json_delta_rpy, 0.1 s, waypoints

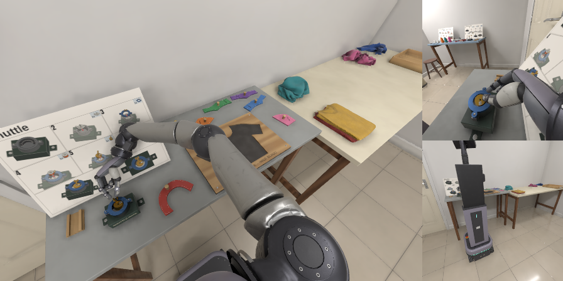R 448 107 904, -80 15 -59, 18 98 1, 0, tips 12 30 105, 13 49 106, 5 37 63, -8 34 56. Base. Camera 117 -42 1396, 55 -35 -76, -53 -85 0

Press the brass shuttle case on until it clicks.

{"arm": {"position": {"x": -10.8, "y": -0.8, "z": -2.0}, "rotation": {"roll": -3.2, "pitch": -3.0, "yaw": -5.2}, "thumb": {"thumb_x": -0.4, "thumb_y": 0.1, "thumb_z": 0.2}, "index": {"index_x": -0.2, "index_y": 0.1, "index_z": 0.0}, "middle": {"middle_x": 0.0, "middle_y": -0.9, "middle_z": 0.1}, "ring": {"ring_x": 0.0, "ring_y": 0.0, "ring_z": -0.7}}, "base": {"forward": 0.2, "left": -0.5, "turn_left": 0.0}}
